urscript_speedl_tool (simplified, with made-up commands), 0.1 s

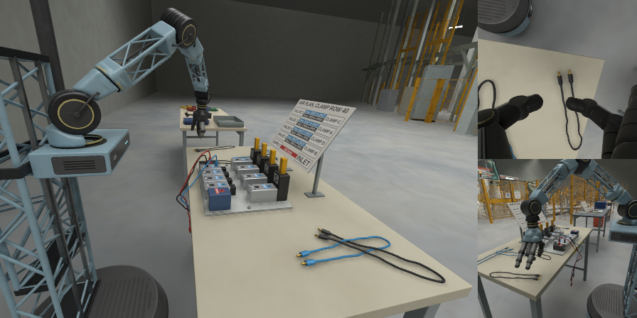R -237 335 1401, -8 100 5, -34 -7 94, 37, tips 0 -36 160, 30 124 157, 0 24 160, -30 124 157. Base. Camera 1309, 2 32 95, 100 -5 0

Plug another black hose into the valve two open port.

speedl(in_tool([0.004, 0.057, 0.036, -0.09, -0.08, -0.59]), a=5)
rq_move(212)
set_thumb([0.000, 0.013, -0.006])
set_index([0.000, 0.000, 0.000])
set_middle([0.000, -0.011, 0.000])
set_ring([0.000, 0.000, 0.000])
set_base([0.000, 0.000, 0.00])
